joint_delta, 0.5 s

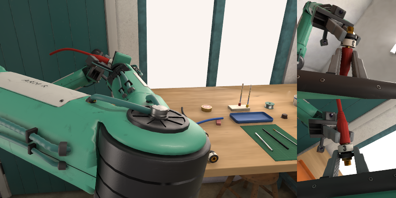R joints 8 85 -16 132 42 4 -32, 525 -261 1056, 69 72 1, 24 -25 94, 28. L joints 46 -6 -42 75 134 -66 56, 523 -221 1064, -45 -80 40, 71 -5 70, 21. Torso joints 556. Camera -45 -733 1208, 80 47 -36, 50 -87 -1

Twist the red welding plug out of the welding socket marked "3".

R499500501500500500499472 L499506502511499499503479
